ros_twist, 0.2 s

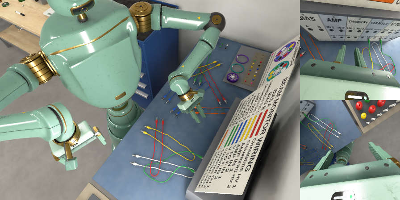R 419 -224 405, 0 0 -100, 0 -100 0, 110. L 461 247 172, 66 12 -74, 17 -99 -1, 28. Base. Camera 749 -115 993, -52 23 -82, 55 83 -11

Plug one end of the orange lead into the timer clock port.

right_twist: {linear: {x: 0.000, y: 0.000, z: 0.000}, angular: {x: 0.00, y: 0.00, z: 0.00}}
right_gripper: {position: 0.110}
left_twist: {linear: {x: -0.036, y: 0.040, z: -0.043}, angular: {x: 0.01, y: -0.03, z: -0.75}}
left_gripper: {position: 0.028}
cmd_vel: {linear: {x: 0.000, y: 0.000}, angular: {z: 0.00}}
